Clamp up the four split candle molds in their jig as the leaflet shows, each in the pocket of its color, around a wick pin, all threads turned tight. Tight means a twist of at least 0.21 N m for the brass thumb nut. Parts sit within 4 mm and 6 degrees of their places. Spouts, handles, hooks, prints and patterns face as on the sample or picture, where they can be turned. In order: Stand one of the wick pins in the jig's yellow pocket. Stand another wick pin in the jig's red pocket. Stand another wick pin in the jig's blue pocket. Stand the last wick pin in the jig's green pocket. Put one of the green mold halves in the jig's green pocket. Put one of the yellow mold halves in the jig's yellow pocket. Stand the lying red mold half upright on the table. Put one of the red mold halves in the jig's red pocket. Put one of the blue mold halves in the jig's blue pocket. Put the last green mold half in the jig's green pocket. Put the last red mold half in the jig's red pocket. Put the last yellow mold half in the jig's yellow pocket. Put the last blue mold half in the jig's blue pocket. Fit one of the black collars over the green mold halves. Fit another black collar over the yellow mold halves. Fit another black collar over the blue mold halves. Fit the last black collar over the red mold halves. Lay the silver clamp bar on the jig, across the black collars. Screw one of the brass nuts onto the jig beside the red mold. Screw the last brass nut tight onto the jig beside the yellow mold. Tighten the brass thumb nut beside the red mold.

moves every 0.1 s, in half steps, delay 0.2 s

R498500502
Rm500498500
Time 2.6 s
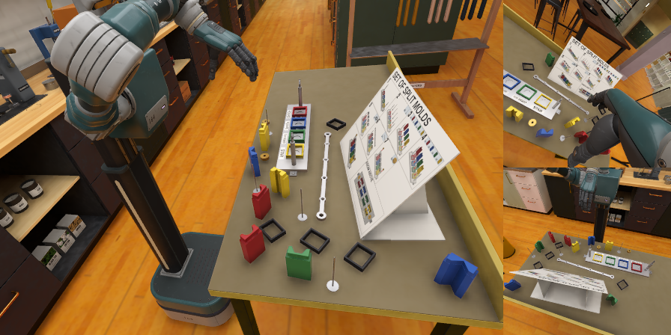C539 R476569435501600500597499477096t515488623i521606624m504606625r487607622l472604602e437527358

Ri498500500m500481499r500489501l500498501
Ri496500500m500456485r500458494l502476507
Ri495500500m502445462r502437467l506446496
Rm502460457r503450448l507440468
Ri498500500m502483470l505462455
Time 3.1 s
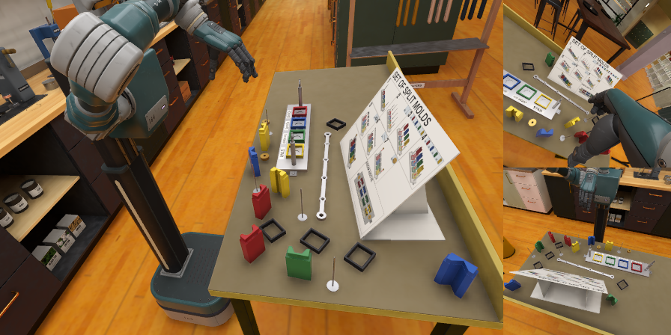C539 R476569435501600500597499477080t515488623i517606624m504560609r488561613l474576609e437527358

Rl501489465
Rm500499494l500500486
Ri500499500m500500495r500501495l500501494
R502494498500498500500t500506501i500494501
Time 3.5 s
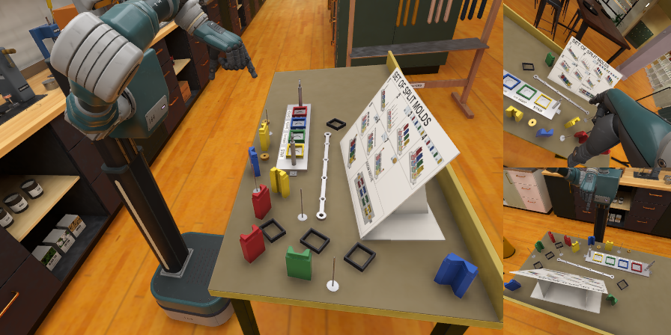C539 R476569435501600500597499477071t515488623i515605624m506543577r490539570l478538563e437527358

R509486487500496498500t500511501i500489501
R523498466500490498500t500512501i500486498
R538526445498484496500t500511499i500486492
R549556430498480496500t500511493i500487485
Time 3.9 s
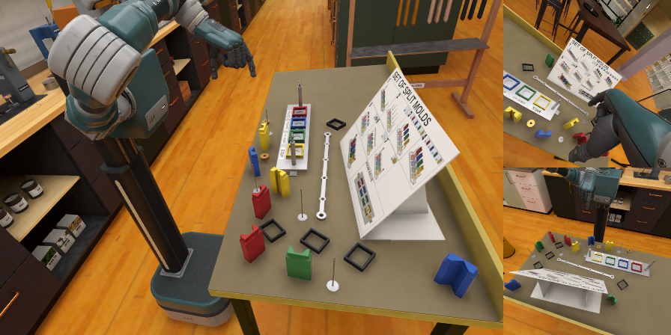C539 R479567432502600500598498480055t515498624i516593625m506544574r490540566l478539560e435529355

R550570426500478494500t500513485i500489486
R549576428500478494500t501510484i501490491
R547576430500478494500t501509489i502490497e454576443
R547578432500480494500t501511495i501490499e452570452
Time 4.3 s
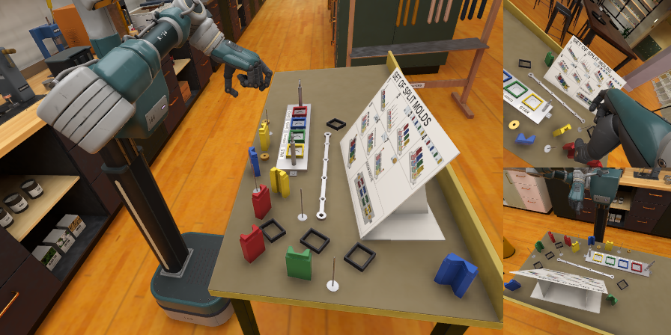C539 R489580417504600500600496495031t516514611i516576608m506544574r490540566l478539560e430545341

R549578432500480494500t501510499i501489500e453566458
R547580432500480494500t501510500i500495500
R547580430500480494500t501507500i501496500
R545580432500480494500i500498500
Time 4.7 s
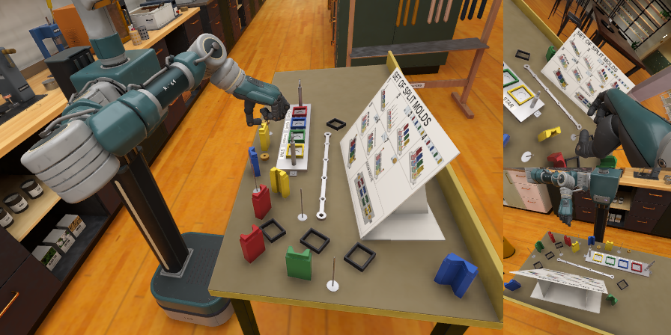C539 R501598401508600501599492511012t517527607i518564608m506543574r490540566l478539560e421558333

R545582434502480494500t499496499i500496499
R541584439502482496500t500503497i502491496m500500498r500500497l501501498
R538588445502484496500t500502500i500499500m500501500r500500499l501500500
R527576462500488496500i499502501m500500501e492524497
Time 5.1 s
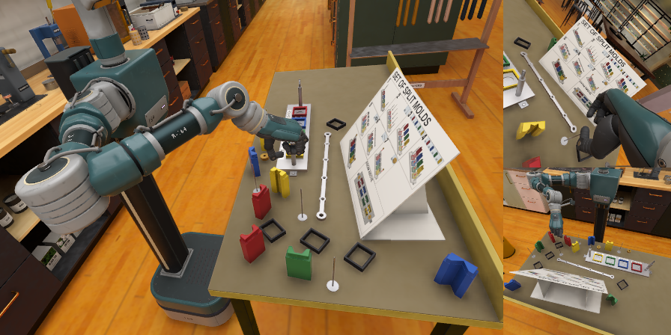C539 R509613389510599502597489523008t517528606i518560607m506543574r490540566l479539559e415568330

R514560479t500500501i499502501m500500501r500500501l500500501
R506530494500498498500t500501500i500502500r500500501
R500514500
hold
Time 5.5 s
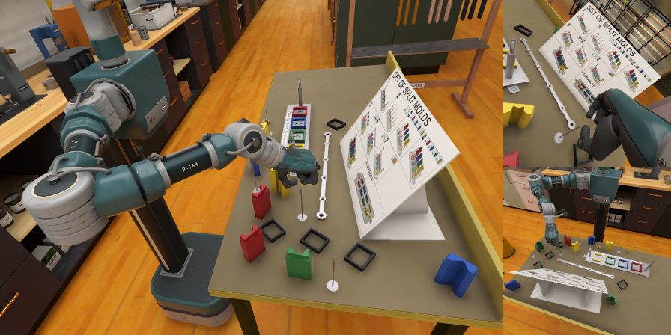C539 R513625383512599503595488528006t517531606i518561607m506544574r490540566l479539560e415572329

hold
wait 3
R498496506
hold
hold
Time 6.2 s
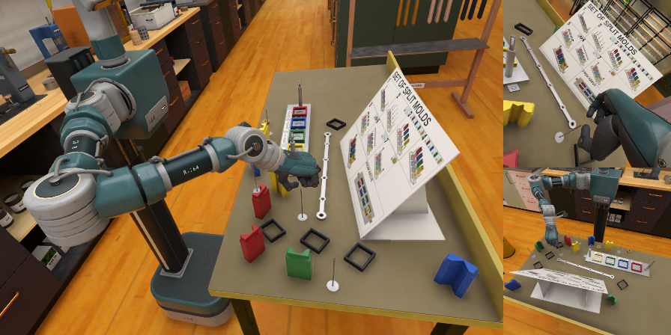C539 R513626383512599503595488528005t518532606i518562607m506544574r490540566l479539560e415573329

hold
R498510502
R498522502
R498532502
R498532504
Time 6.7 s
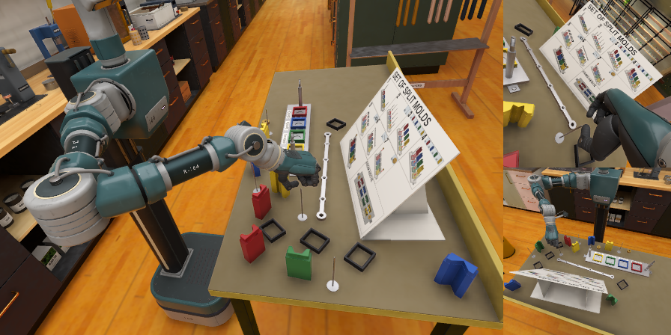C539 R513626383512599503595488528005t518532606i518562607m506544574r490540566l479539560e415573329

R498530504
R498526502
R500516502
hold
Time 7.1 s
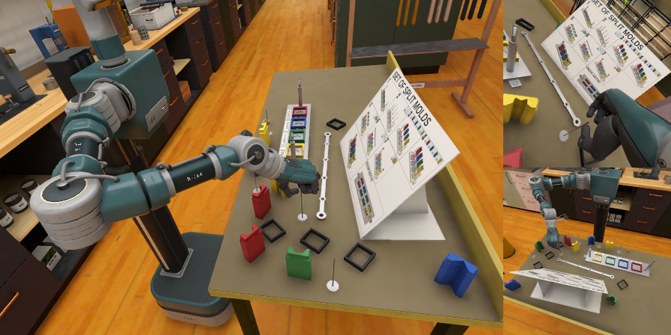C539 R513633383512599503595488529005t518532606i518562607m506544574r490540566l479539560e415576330

hold
hold
Rt500505500i500496500
hold
Ri500496500
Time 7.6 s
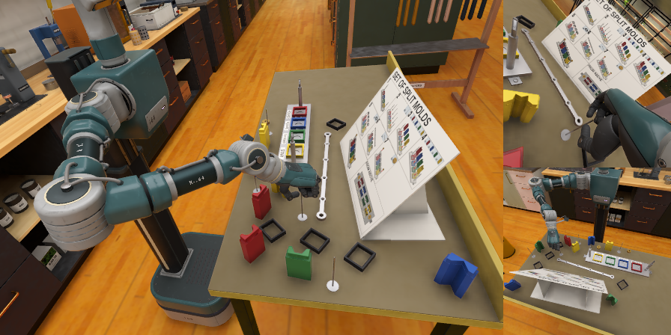C539 R514635383512599504595488528005t518532606i518562607m506544574r490540566l479539560e416576330

Ri500496500
Ri501495500
Rt500501500
Rt500502500i501495500
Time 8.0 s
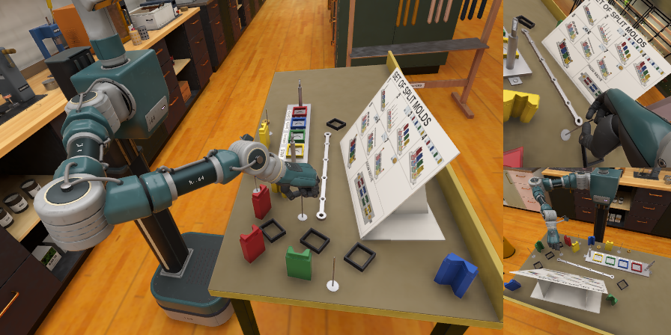C539 R514634383512599503595488528000t518537606i518557608m506543574r490540566l479539560e416576330

hold
R498500502t500499500i499500500
Rt500501499i500499499m500500499r500500499l500500499
Rm500500497r500500497l500500498
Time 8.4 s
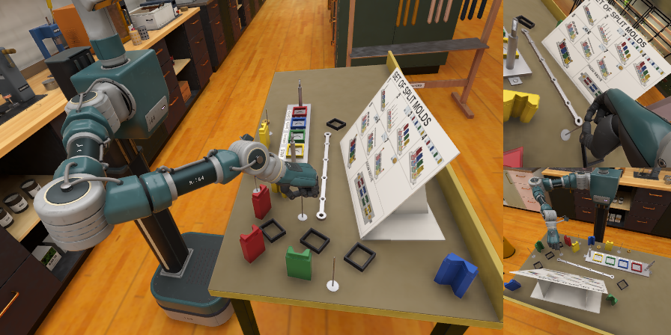C539 R514634383512599504595488528000t517538607i519553608m506543574r490540566l479539560e416576330

Rt500502499l500500497
R498498502m500500497r500500497
R498496502r500501498l500501498
R498492502
R500484506m500500499
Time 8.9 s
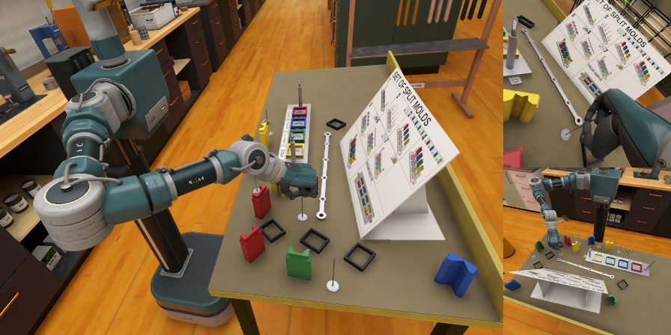C539 R513634383512599503595488528000t517538606i519553608m506544570r490540562l479539557e415576330

R501474510500498500500
R504466522500496500500
R505462536500494500500
R510460555500490500500
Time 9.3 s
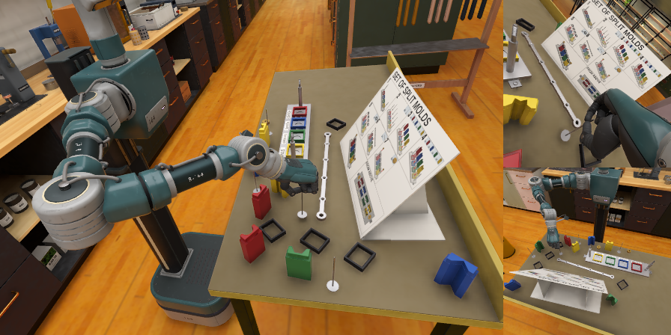C539 R514630385512599504595488530000t517538606i519553608m506544569r490541562l478540556e416575330

R515462569500486500500e544482519
R518466583500484500500e554484524
R519474589500482500500e556484528
R519480595500482500500
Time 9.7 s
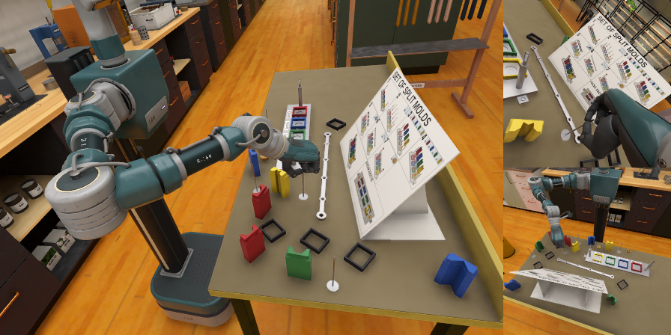C539 R517623397511599505592488538000t517538606i519553608m506544569r490541562l478540556e424572333

R519484595500482500500
R519484597500480498500
R517488597500480498500
R513490597500480500500
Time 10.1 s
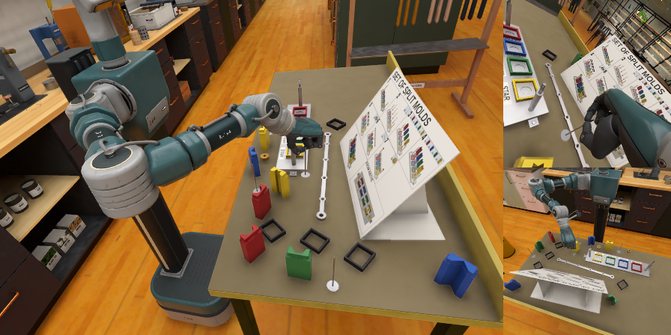C539 R521619416511599506586488549000t517538606i519553608m506544569r490541562l478540556e437570341

R509492598500480500500e556494548
R499496596500480500500e550496546
R491500595500480498500e544494545
R481508588500480500500t501502500e537504541
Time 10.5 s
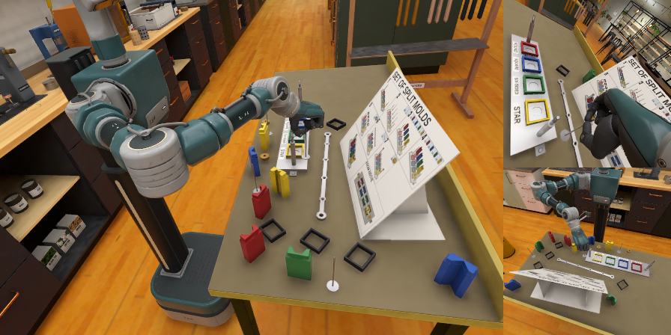C539 R523618435510599507578488561000t517538606i519553608m506544569r490541562l478540556e449569351

R476512578502482500500i500498499
R473522564502486500500
R474530548500490500500
R480532530500492500500
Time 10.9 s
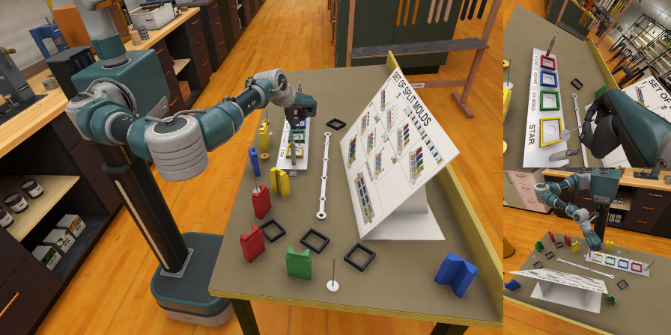C539 R519621451509599509570488570000t518538606i519553608m506544569r490541562l478540556e455570358

R487532517
R493528509
R496522504
R498514502
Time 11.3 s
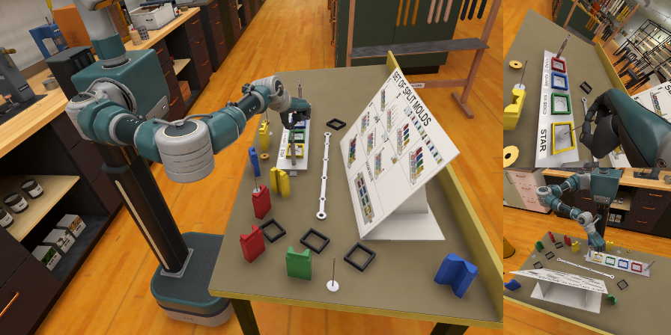C539 R516627455508599509568488573000t518538607i519553608m506544569r490541562l478540556e456574360

R500508502
hold
hold
hold
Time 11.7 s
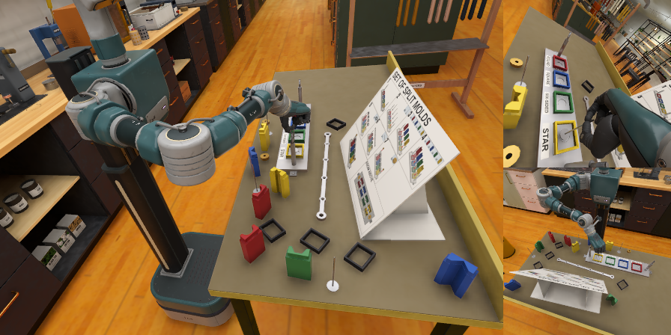C539 R516629455508599509568488572000t518538607i519553608m506544569r490541562l478540556e456575360

hold
R498500500
R500500500
R502502498
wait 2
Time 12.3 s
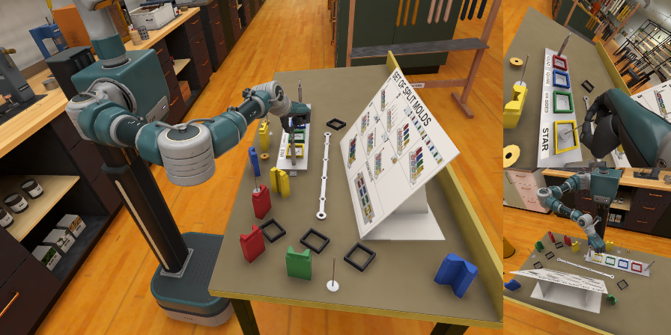C539 R516629455508599509568488572000t518538607i519553608m506544569r490541562l478540556e456576359

hold
R498500502
hold
hold
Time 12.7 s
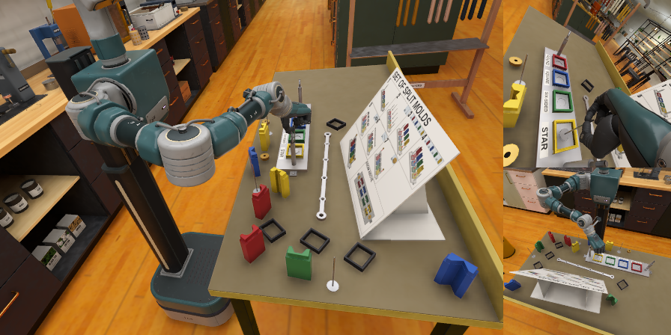C539 R516629454508599509568488572000t518538607i519553608m506544569r490541562l478540556e456576359

R498502502
hold
R498502502
R498504502
hold
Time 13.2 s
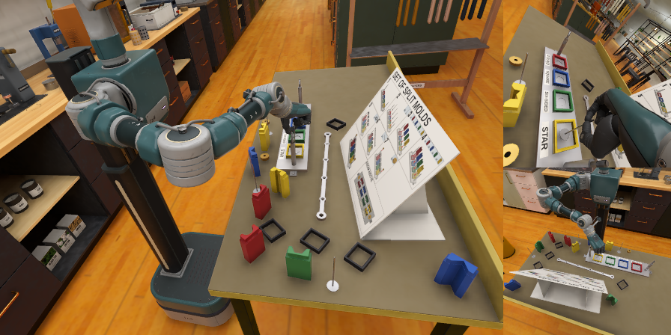C539 R516630454508599509568488572000t518538607i519553608m506544569r490541562l478540556e456576359

R498504504
hold
hold
hold
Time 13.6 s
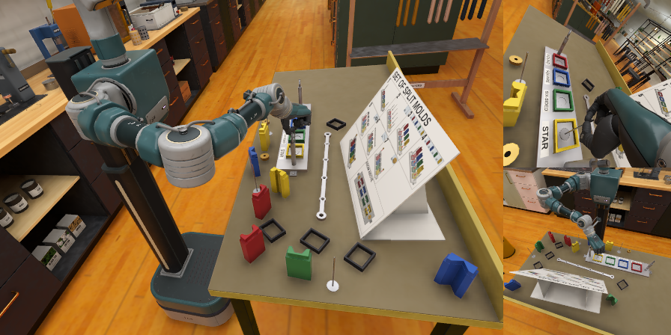C539 R517631454508599509568488572000t518538607i519553608m506544569r490541562l478540556e456576360

Rt500501499
R498500502i500499500
Rt500499500i500501500
Rt500499500i500502500
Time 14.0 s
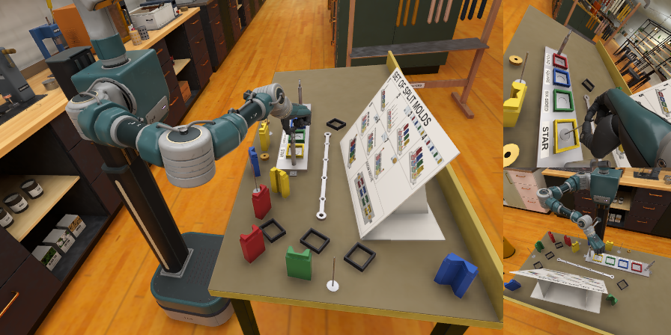C539 R517631454508599509568488572000t518538606i519553608m506544569r490541562l478540556e456576360

R498496502t500498500i500503500
R498488502t500497500
R498476502t500493501i499508500m500500502r500500502l500500501
R498466502t500496500l500499502e500476498
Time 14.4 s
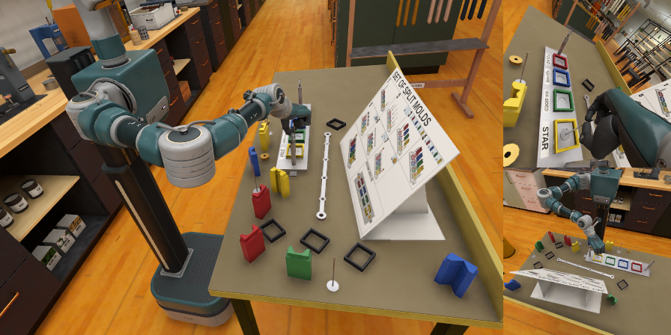C539 R517630454508599509568488572000t518536606i519555608m506544569r490541562l478540556e456576359

R498460502m500499503l500499503
R498460502m500500502r500500502
R498476502m500500502
Rm500501502l501500501
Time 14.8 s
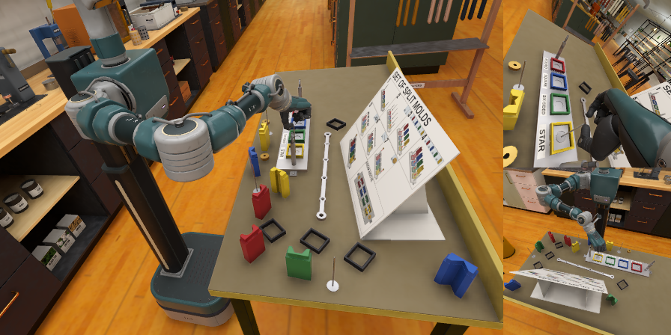C539 R516623454508599509568488572005t518532606i518562608m506543572r490541564l478539559e456572359

Rr500499501
hold
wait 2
R504506504499500508500
R510516505497500514500
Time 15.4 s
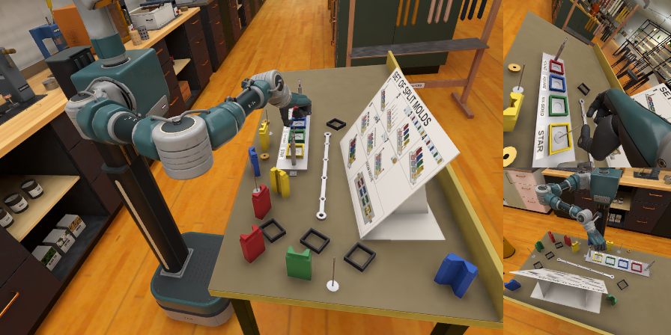C539 R516622454508599509568488572006t518532606i518562608m506544574r490540566l479539560e456571359

R510526505497500514500
R504534504
R498534502
R498530502
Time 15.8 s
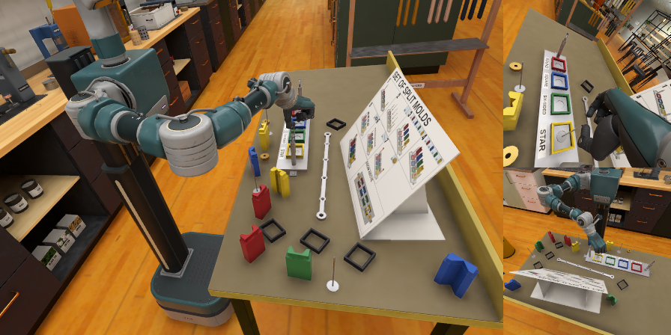C539 R518626455500600507568494573006t518532606i518562608m506544574r490540566l479539560e458573362

R498518502
hold
hold
hold
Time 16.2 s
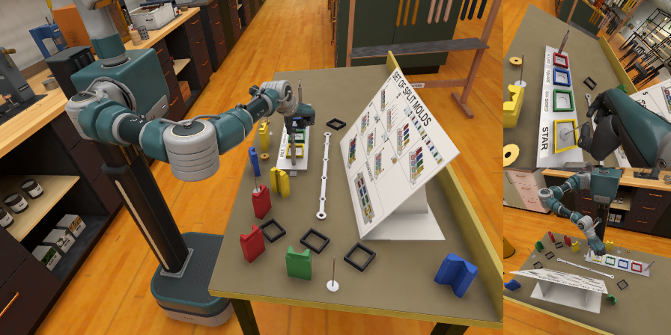C539 R518631455500600508569494573006t518532606i518562608m506544574r490540566l479539560e458575362

hold
R500498502t500503500i500497500
R502498504t500505500i500495500
Ri500495500
Ri501495500
R498500502i501495500
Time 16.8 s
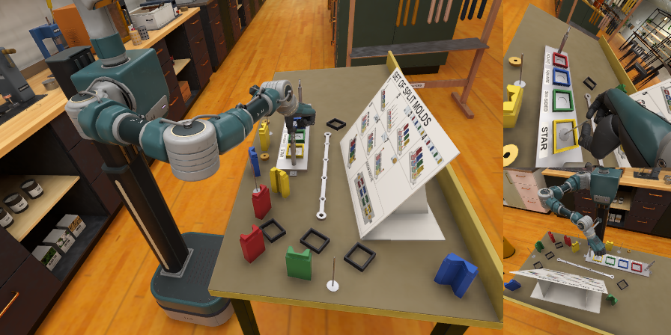C539 R519630455501600508569494573000t518536606i518558608m506544574r490540566l479539560e458575363

Rt500501500i501495500
Rt500502500i500495499
Rt500502500
Rt500504500
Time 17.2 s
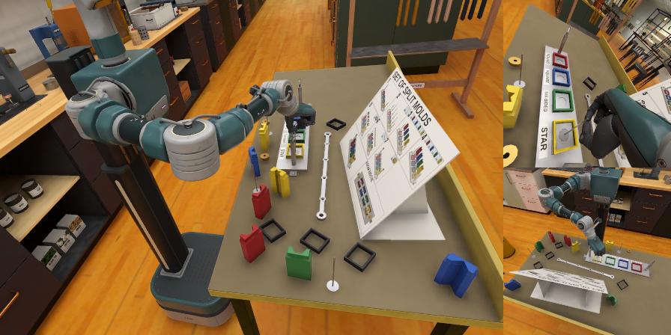C539 R519630455501600508569494573000t518538606i519552608m506544574r490540566l479539560e458575363

Rt500504500i500499500
Rt500500499
Rt500501498i500497498m500500498r500500498l500500498
R498498502i501497498m500500497
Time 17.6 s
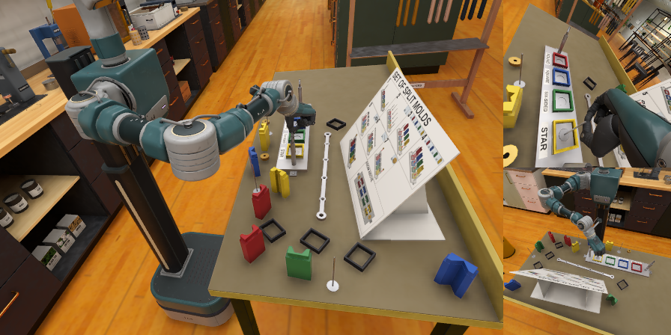C539 R519630455501600508569494573000t517539607i519552608m506544574r490540566l479539560e458575363

R498496502m500500497r500500497l500500498
R496494502500500498500m500500498r499501498l500501498
R494494502502500494500m500500498
R490496501501500492500r500501499
R488498499501500490500e491496487
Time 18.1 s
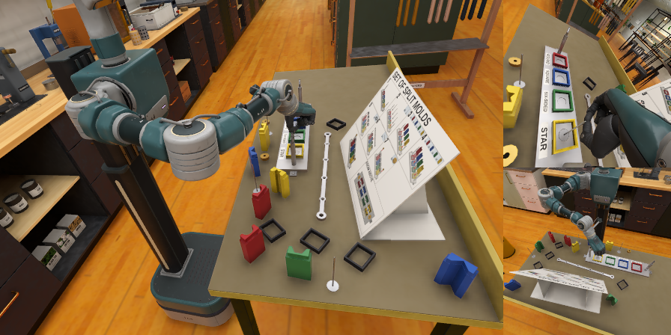C539 R518630455501600508568494573000t517539606i520551607m506544571r490540563l479540557e458575362

R488498501501500490500
R492498503501500492500
R494498502500500496500
hold
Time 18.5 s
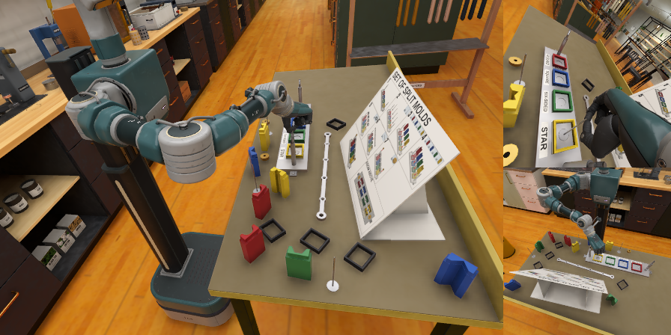C539 R517629454508599509568488573000t517540606i520550607m506544569r490541562l479540556e456575360

hold
hold
R500500502498500498500
R500500500
R502500498496498496500
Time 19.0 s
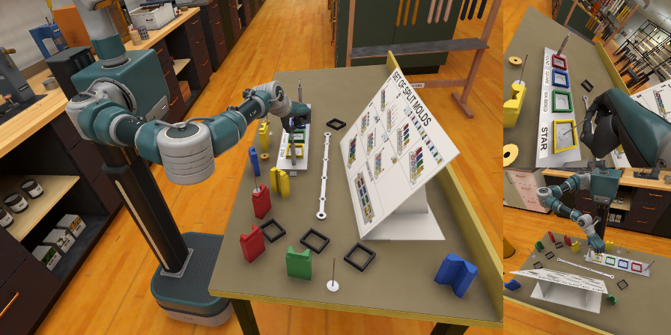C539 R517629454509599508568487572000t517540606i520550607m506544569r490541562l479540556e456575359

R504500494496498496500
R506498494494500496500
R504500494494500496500
R504500496494500496500l500500499
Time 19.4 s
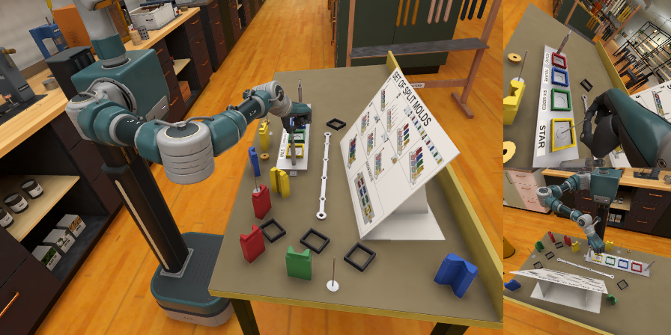C539 R517629453511599506567488573000t517540606i520550607m506544569r490541562l479540556e456574359

R504500494494498496500
R506498494494498496500t501502500
R506498494494500496500
R506500496494500496500
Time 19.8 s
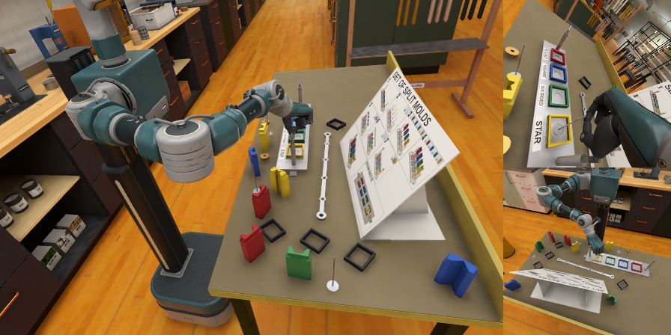C539 R519629451514599502566489574000t517539606i520551607m506544569r490541562l478540556e456573360

R504500496494500496500
R504500496
R502498498496500498500
hold
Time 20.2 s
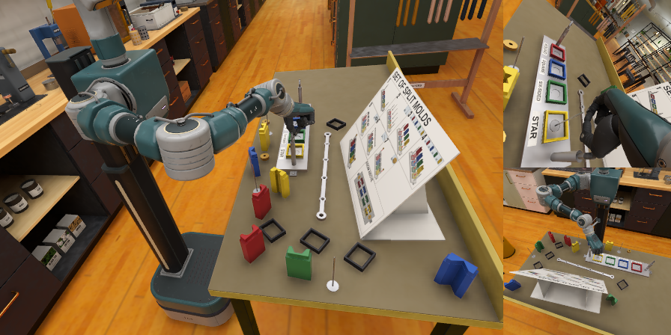C539 R520629450516599498566491575000t517539606i520551607m506544569r490541562l478540555e457572360

hold
R498500502
hold
Rt500501499i500499499
hold
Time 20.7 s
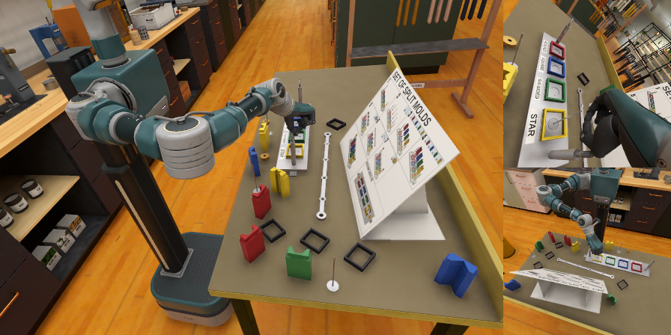C539 R521629449516599497566492575000t517539606i520551607m506544569r490541562l478540555e457572360

hold
hold
R500500500
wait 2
R500500502
R500502502
hold
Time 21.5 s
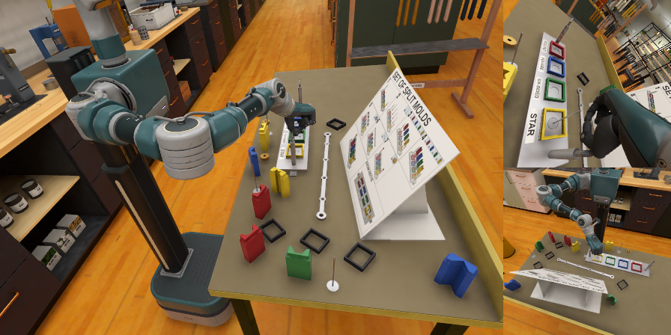C539 R521629449516599497566492575000t517539606i520551607m506544569r490541562l478540555e457572360

R498500502
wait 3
R498492504
R501482508t501499500i500502500m500500501r500500501l501500501
R503470510t500495500i499507501m500500502r500500502l501499503
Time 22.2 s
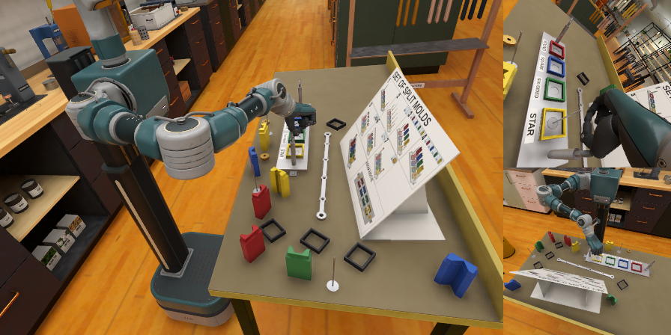C539 R521629449516599497566492575000t517539606i520551607m506544569r490541562l478540555e457572360

R503462508t500493502i498510501m500499504l501498503
R500454506t500494500i498509500r500500502l500499503
R496452502i499505500m500500502r500500502e498472500
R492456497m500501501e494474494
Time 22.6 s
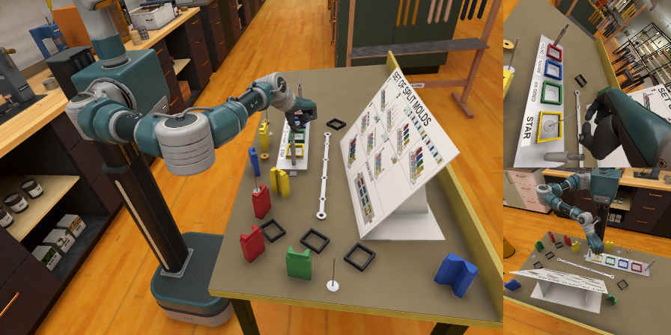C539 R522623450516599497566492575002t517534607i518559608m507543573r490541564l479539558e457568361

R483464489r500499501e485480481
R462474469502500502500e469490462
R442480450504500504500e449492442
R427490437506500506500e432500427
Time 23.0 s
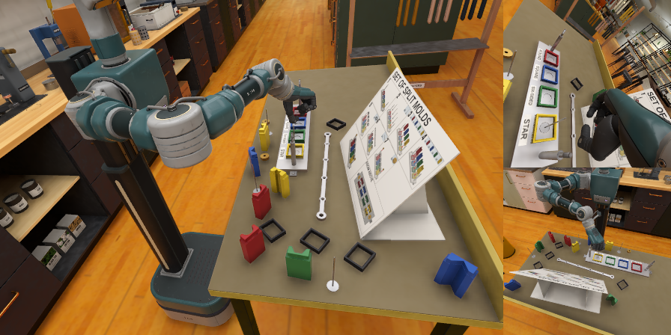C539 R520615448516599497566491575006t517532606i518562608m507544574r490540566l479539560e454564357

R421500434506500506500e424506428
R421508432506500506500
R421514434506500506500
R421518434506502506500
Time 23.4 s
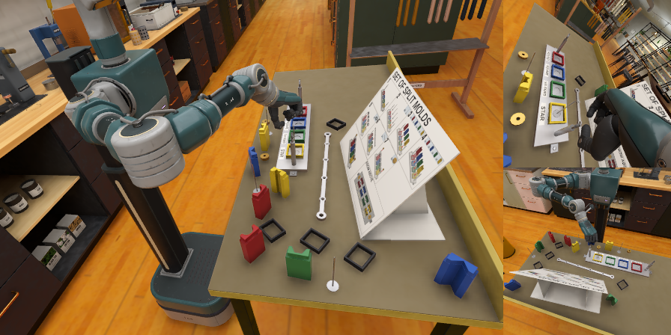C539 R505614435513599501566490574006t517532606i518562608m507544574r490540566l479539560e439565343

R423524436506502506500
R427532439506500506500
R438538449
R457538465502500504500
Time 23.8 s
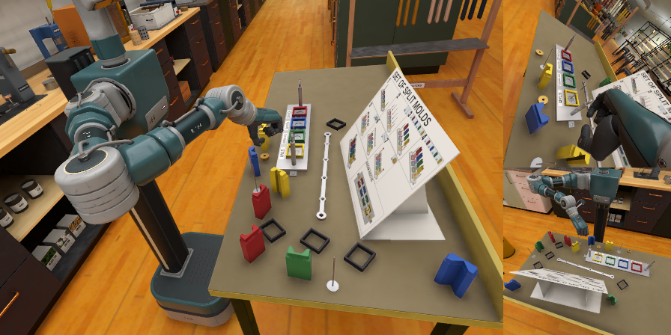C539 R490618421510599506567488573006t517532606i518562608m507544574r490540566l479539560e419570331

R477532482
R492520495
R496508500
hold
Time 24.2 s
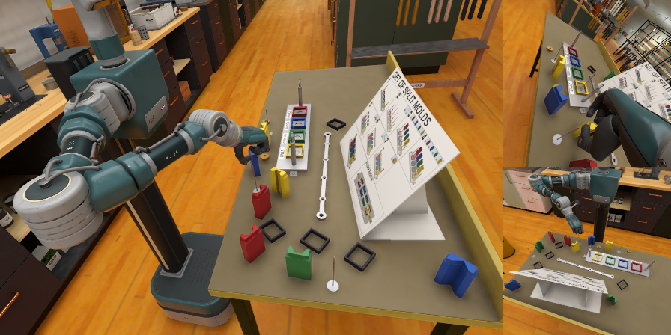C539 R482625414508599508567488573006t517532606i518562608m507544574r490540566l479539560e411573328

hold
R498510502e498496500
R498522502
R500530504
